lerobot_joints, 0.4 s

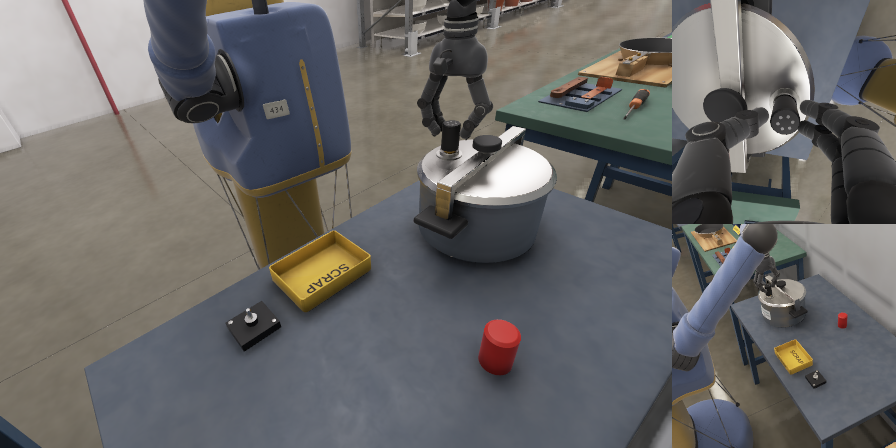R joints 137 4 -109 109 -60 40 2, 573 177 995, 0 0 -100, -96 -26 0, 39, tips 0 -32 177, 15 30 178, -15 30 178. Torso joints 465. Base. Camera 1106 -405 1322, -72 37 -59, 52 85 -10
{"j1.pos": 137.1, "j2.pos": 4.3, "j3.pos": -108.5, "j4.pos": 108.6, "j5.pos": -59.5, "j6.pos": 39.5, "j7.pos": 2.3, "grip.pos": 26, "thumb_x.pos": 0.0, "thumb_y.pos": -31.7, "thumb_z.pos": 176.5, "index_x.pos": 15.2, "index_y.pos": 29.9, "index_z.pos": 178.0, "middle_x.pos": -15.2, "middle_y.pos": 30.0, "middle_z.pos": 177.9, "t1.pos": 465.1, "forward.pos": 0.0, "left.pos": 0.0, "turn_left.pos": 0.0}

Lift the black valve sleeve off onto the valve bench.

{"j1.pos": 134.3, "j2.pos": 4.9, "j3.pos": -105.3, "j4.pos": 108.2, "j5.pos": -64.5, "j6.pos": 38.1, "j7.pos": 46.0, "grip.pos": 26, "thumb_x.pos": 0.0, "thumb_y.pos": -32.0, "thumb_z.pos": 176.6, "index_x.pos": 15.2, "index_y.pos": 30.3, "index_z.pos": 178.1, "middle_x.pos": -15.2, "middle_y.pos": 29.4, "middle_z.pos": 177.8, "t1.pos": 464.6, "forward.pos": 0.0, "left.pos": 0.1, "turn_left.pos": 0.0}
